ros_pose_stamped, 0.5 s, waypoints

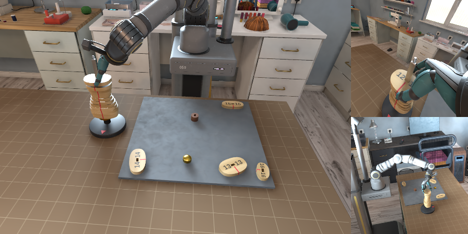R 485 -298 201, 12 -49 -87, -97 -24 0, 37, tips 13 5 105, 13 73 105, 5 37 53. Base. Camera 1107 -19 549, -79 -4 -62, -7 100 1
pose: {position: {x: 0.4853, y: -0.2976, z: 0.2009}, orientation: {x: 0.761, y: -0.595, z: 0.204, w: 0.160}}
gripper: {position: 0.0372}
thumb: {thumb_x: 0.0127, thumb_y: 0.0055, thumb_z: 0.1048}
index: {index_x: 0.0127, index_y: 0.0730, index_z: 0.1054}
middle: {middle_x: 0.0055, middle_y: 0.0375, middle_z: 0.0531}
base: {forward: 0.0000, left: 0.0000, turn_left: 0.000}

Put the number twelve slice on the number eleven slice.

pose: {position: {x: 0.4855, y: -0.2977, z: 0.1951}, orientation: {x: 0.761, y: -0.595, z: 0.204, w: 0.160}}
gripper: {position: 0.0217}
thumb: {thumb_x: 0.0140, thumb_y: 0.0210, thumb_z: 0.1037}
index: {index_x: 0.0138, index_y: 0.0578, index_z: 0.1043}
middle: {middle_x: 0.0055, middle_y: 0.0375, middle_z: 0.0530}
